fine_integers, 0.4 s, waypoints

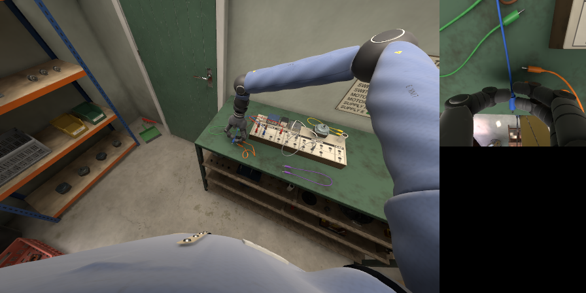R 748 39 44, -12 4 -99, -30 -96 0, 3, tips 0 -14 158, 15 8 159, -15 14 160. Base. Camera 132 11 750, 60 12 -79, 19 -98 0
74800,3880,4358,-30758,4657,2011,302,0,-1409,15812,1517,840,15913,-1517,1446,15997,0,0,0

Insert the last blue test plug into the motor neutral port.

74927,2875,17750,-28790,11239,1965,0,0,-1116,15722,1517,612,15835,-1517,1146,15862,-2,-7,1
